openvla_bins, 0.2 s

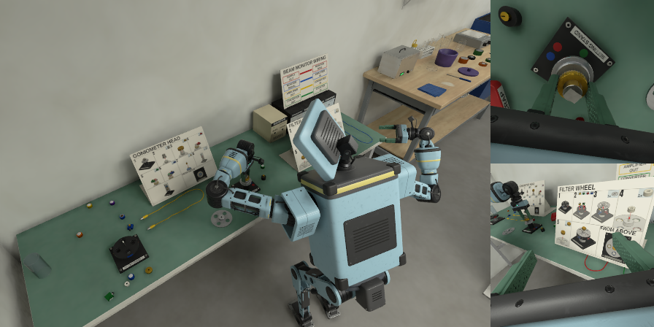R 742 -162 1593, -94 -4 34, 29 -65 71, 110. L 1 74 1604, 0 74 68, -45 61 -66, 39. Base. Camera 1236, -1 -74 -68

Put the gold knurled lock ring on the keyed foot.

128 128 128 128 128 128 255 128 128 128 129 185 180 63 128 128 128
